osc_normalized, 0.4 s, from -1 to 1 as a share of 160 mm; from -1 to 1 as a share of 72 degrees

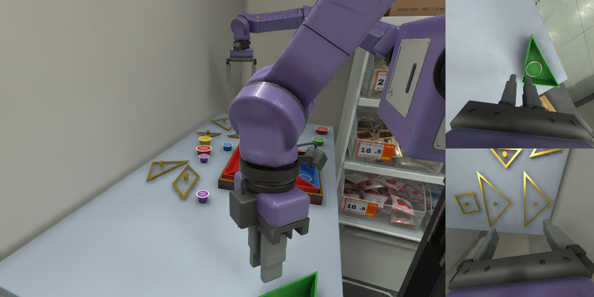R 624 -380 199, -1 0 -100, 96 27 -1, 94. L 336 422 77, -7 6 -100, -70 71 9, 18. Base. Camera 305 675 355, 32 -86 -40, -93 -36 1

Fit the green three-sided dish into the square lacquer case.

[0.000, 0.000, 0.000, 0.000, 0.000, 0.000, -1.00, 0.000, 0.000, 0.000, 0.000, 0.000, 0.000, 0.62, -0.096, 0.000, 0.000]
